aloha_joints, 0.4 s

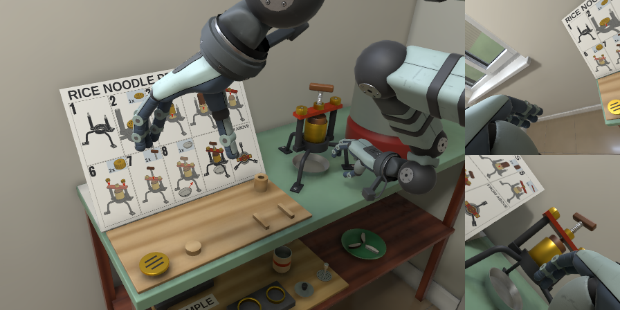R joints 96 24 -44 117 -65 92 -22, 373 -544 67, 47 -44 -76, 55 -53 64, 40, tips 12 13 104, 20 66 105, 5 65 105, -8 34 55. L joints 146 -8 56 78 57 -25 -2, 538 -46 355, 0 0 -100, -100 0 0, 81, tips 13 10 103, 18 -89 104, 3 -89 105, -11 -90 102. Torso joints 720. Base. Camera 368 321 582, 26 -81 -52, -95 -32 2
[2.541, -0.133, 0.970, 1.367, 0.993, -0.437, -0.040, 1.00, 0.013, 0.010, 0.103, 0.018, -0.089, 0.104, 0.003, -0.089, 0.105, -0.011, -0.090, 0.102, 1.670, 0.423, -0.766, 2.041, -1.143, 1.613, -0.381, 0.49, 0.012, 0.013, 0.104, 0.020, 0.066, 0.105, 0.005, 0.065, 0.105, -0.008, 0.034, 0.055, 0.720, 0.000, 0.000, 0.000]

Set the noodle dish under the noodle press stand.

done
